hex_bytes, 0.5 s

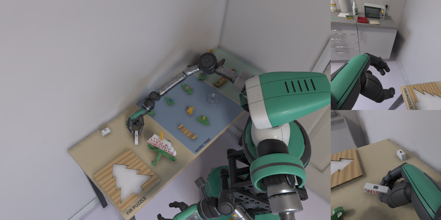R -155 1215 821, 1 73 -68, -100 -1 -2, 13, tips 15 31 125, 24 59 126, 6 59 125, -10 40 66, -21 39 59. L 8 951 313, -55 70 45, 63 0 78, 40, tips 15 -19 124, 24 -74 125, 7 -74 125, -10 -40 66, -21 -39 60. Base. Camera 1235, 0 78 63, 100 0 0

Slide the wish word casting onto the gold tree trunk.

88E81B7987E380E7F8FFF8168B37BB7EE7AD7E28017B47E28027FF7C180780D7C7800800800800800800967800800800800800800800800800800800800800800800800800800
